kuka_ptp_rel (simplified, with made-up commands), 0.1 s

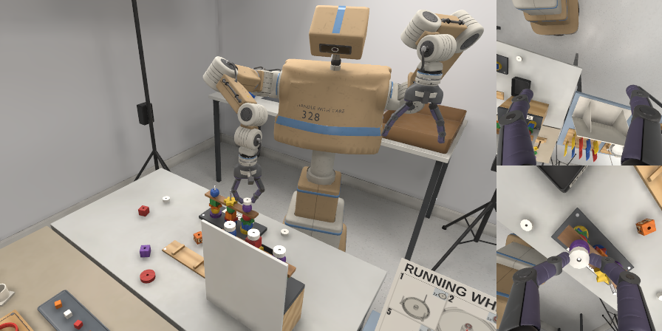R joints 114 20 -127 93 -60 20 -130, 428 -219 951, 0 0 -100, 37 -93 0, 22, tips 0 -20 145, 0 19 146. L joints 155 16 -131 85 -85 59 50, 377 250 1237, 3 0 -100, -1 100 0, 126, tips 0 75 146, 0 -74 147. Torso joints 529. Base. Camera 1353 46 1630, -84 -24 -49, -28 96 1

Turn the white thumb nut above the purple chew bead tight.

R: PTP_REL {A1 -1.16, A2 0.29, A3 1.81, A4 -0.92, A5 -1.93, A6 -0.35, A7 10.26}
R: GRIP(6.0)
